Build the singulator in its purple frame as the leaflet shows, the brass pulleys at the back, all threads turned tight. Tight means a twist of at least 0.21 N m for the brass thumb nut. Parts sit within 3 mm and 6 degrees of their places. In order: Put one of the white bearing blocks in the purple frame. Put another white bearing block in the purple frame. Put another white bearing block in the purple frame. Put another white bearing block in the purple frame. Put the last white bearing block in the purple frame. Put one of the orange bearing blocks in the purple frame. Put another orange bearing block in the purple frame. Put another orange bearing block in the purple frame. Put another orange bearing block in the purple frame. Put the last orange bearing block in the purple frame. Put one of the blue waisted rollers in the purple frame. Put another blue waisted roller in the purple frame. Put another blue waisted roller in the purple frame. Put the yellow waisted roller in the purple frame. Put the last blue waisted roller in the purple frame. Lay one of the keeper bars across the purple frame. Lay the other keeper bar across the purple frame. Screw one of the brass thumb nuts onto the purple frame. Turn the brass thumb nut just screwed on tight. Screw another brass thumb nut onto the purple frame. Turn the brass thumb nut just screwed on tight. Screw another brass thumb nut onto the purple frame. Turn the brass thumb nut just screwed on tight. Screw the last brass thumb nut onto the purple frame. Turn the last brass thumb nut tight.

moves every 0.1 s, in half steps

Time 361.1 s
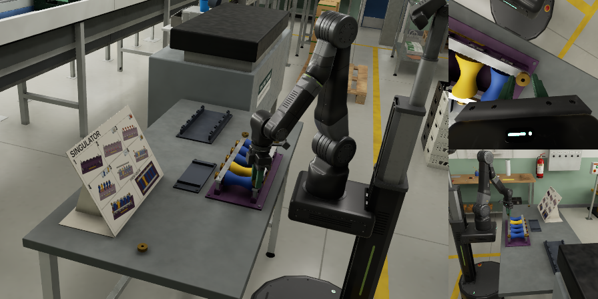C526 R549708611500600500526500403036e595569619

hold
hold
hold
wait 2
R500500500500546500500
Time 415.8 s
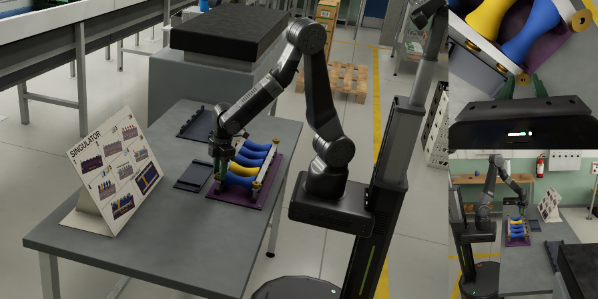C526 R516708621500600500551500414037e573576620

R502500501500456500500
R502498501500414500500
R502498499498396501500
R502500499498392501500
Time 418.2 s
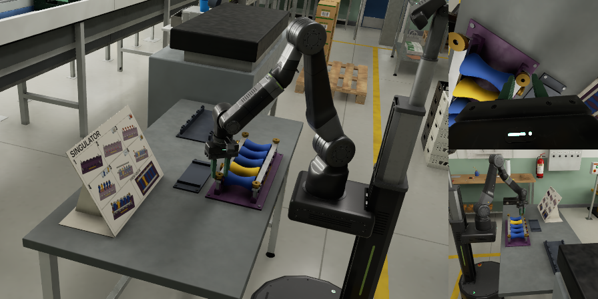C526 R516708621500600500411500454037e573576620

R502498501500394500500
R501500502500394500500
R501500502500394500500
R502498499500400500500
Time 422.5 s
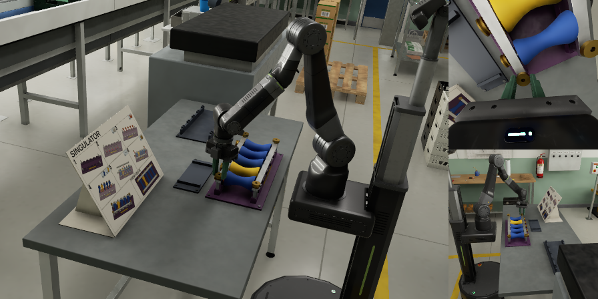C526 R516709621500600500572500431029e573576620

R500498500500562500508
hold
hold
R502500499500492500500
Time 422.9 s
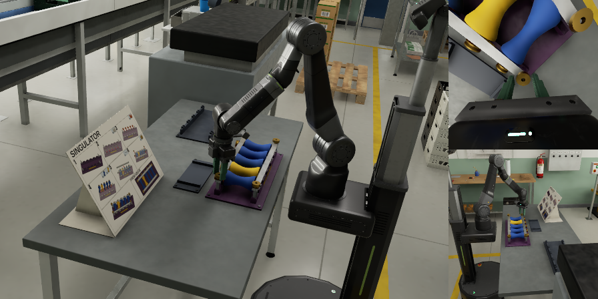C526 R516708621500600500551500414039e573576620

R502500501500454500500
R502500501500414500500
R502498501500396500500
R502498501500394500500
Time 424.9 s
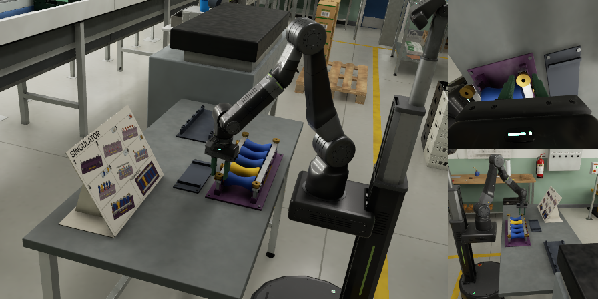C526 R516708621500600500406500534037e573576620

R501500502500394500500
R502500501500394500500
R502498499500394500500
R502498499498392501500
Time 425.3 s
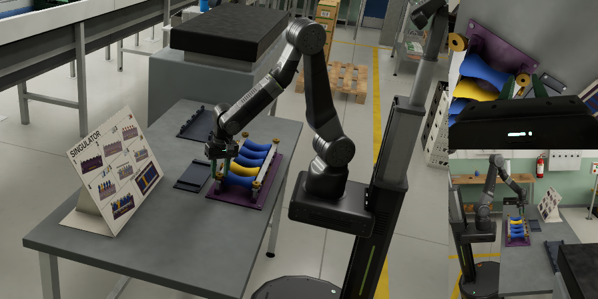C526 R516708621501600500411501454037e573576620

R502500501498392501500
R501500502501394502500
R501498502501394502500
R502498499500402500500
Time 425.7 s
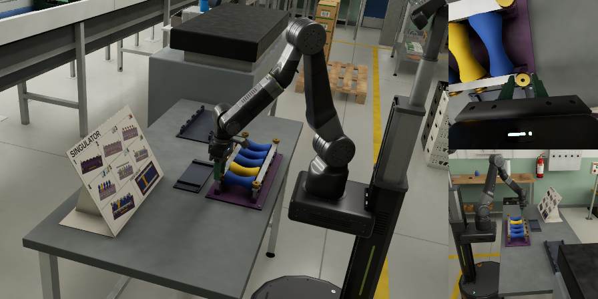C526 R516709621500600500473500404037e573576620

R502498499500440500500
R502500501500478500500
R502500501
R502498501498502501464
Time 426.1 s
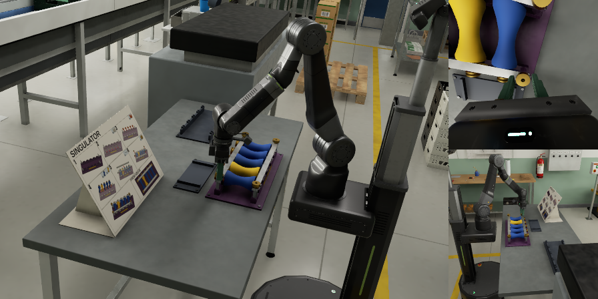C526 R516709621500600500501500400037e573576620

hold
R501500502500500500500
R500500500
hold
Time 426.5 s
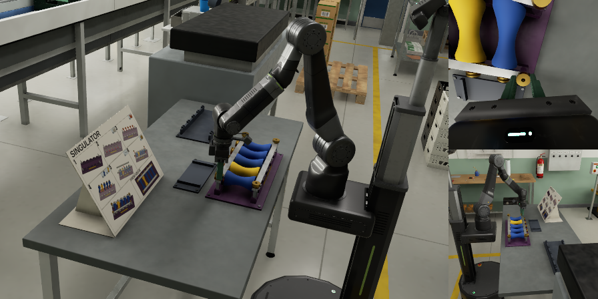C526 R516709621500600500500500400029e573576620

hold
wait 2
R502498499500544500500
R502500499500588500500
R502500499500602500500
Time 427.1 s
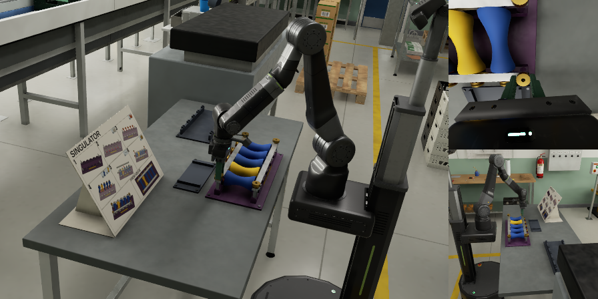C526 R516709621500600500468500405029e573576620

R502500499500604500500
R502500499500604500500
R502500499500604500500
R502500499500604500500
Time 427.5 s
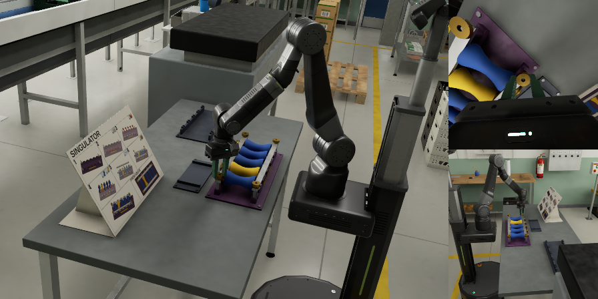C526 R516709621500600500410500456029e573576620

R502500499500604500500
R502500499500604500500
R499500498500602500500
R499500498500602500500
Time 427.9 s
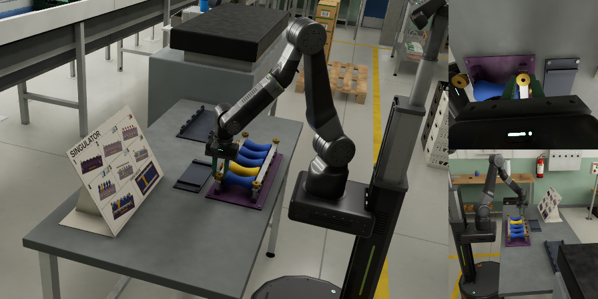C526 R516709621500600500405500532029e573576620

R499500498500604500500
R499500498500604500500
R499500498500604500500
R500500500500604500500
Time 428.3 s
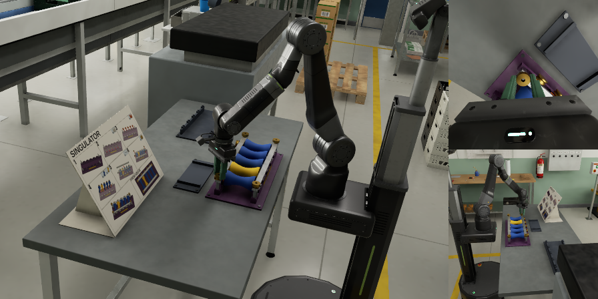C526 R516709621500600500456500590029e573576620

R500500500500600500500
R500500500500582500500
R500500500500562500500
R500500500500554500500
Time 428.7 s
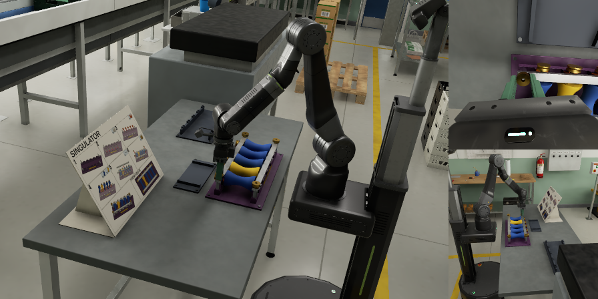C526 R516709621500600500518500598029e573576620

R500500500500554500500
R500500500500554500500
R500500500500552500500
R500500500500552500500
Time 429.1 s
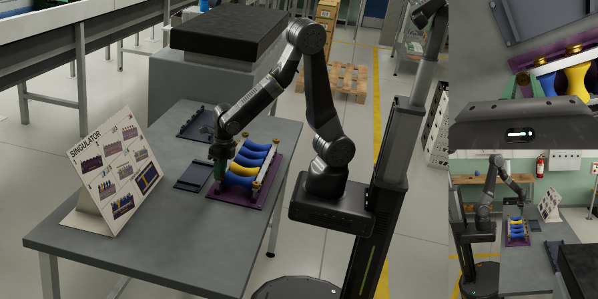C526 R516709621500600500555500583029e572576620

R500498500500554500500
R500498500500554500500
R502500499500498500500
R502500499
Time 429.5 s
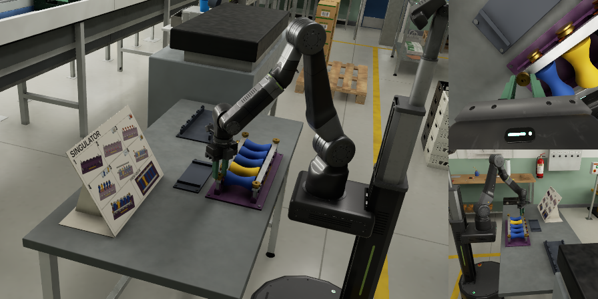C526 R516709621500600500573500568029e572577620

hold
hold
hold
R501498502500520500500
R501498502500540500500
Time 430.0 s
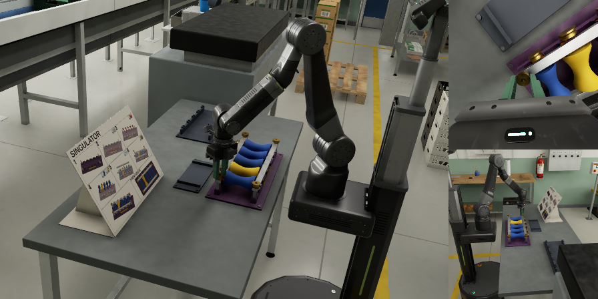C526 R516709621500600500574500567029e572577620

R502498499500550500500
R502500499500548500500
R500500500500530500500
hold
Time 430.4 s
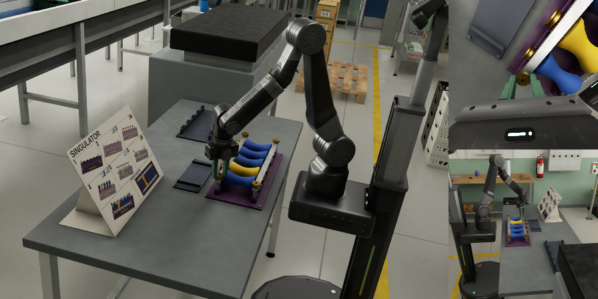C526 R516709621501600500591499541030e572577620

hold
R502500501501500502521
hold
hold
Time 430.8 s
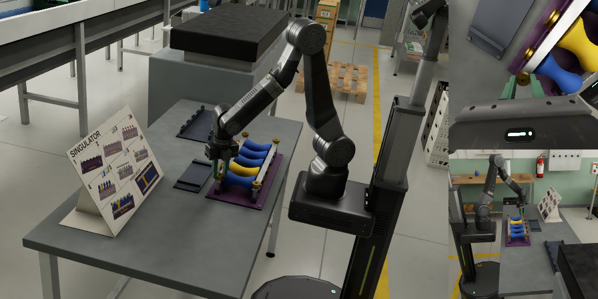C526 R516709621500600500591500540029e573576620

hold
R500498500
hold
R502496501
R502482501
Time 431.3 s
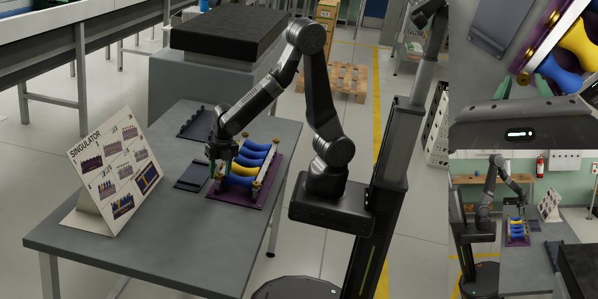C526 R516708621500600500591500541050e573576620

R502462501
R502436501
R502414501
R502406499
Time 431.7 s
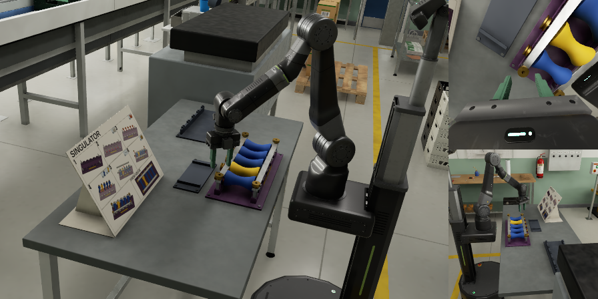C526 R516698621500600500591500541050e583572623

R502410499
R501430502
R501452502
R500476500
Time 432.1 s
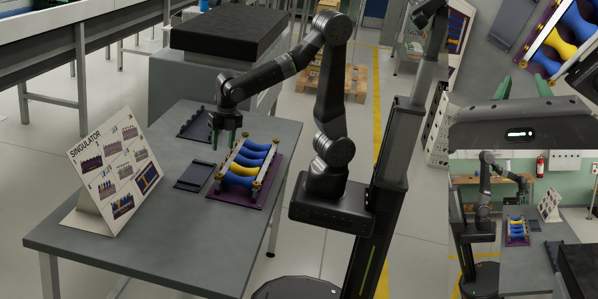C526 R516679621500600500591500541050e593569625

hold
hold
hold
hold
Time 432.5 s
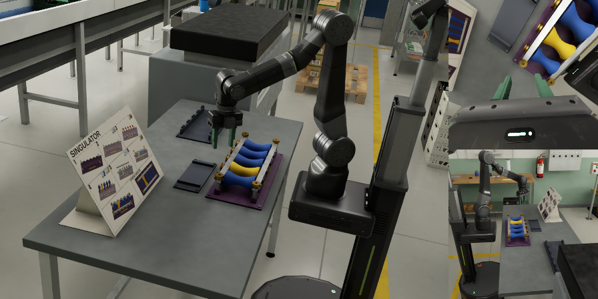C526 R516679621500600500591500541050e594569626

hold
hold
hold
hold
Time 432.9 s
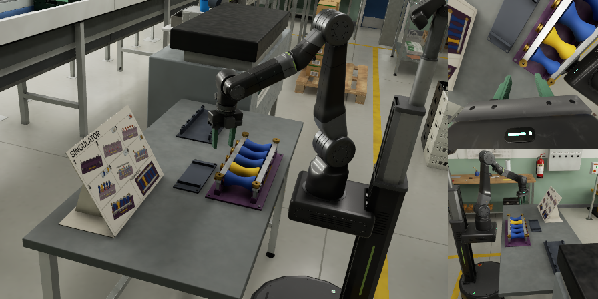C526 R516679621500600500591500541050e594569626

done
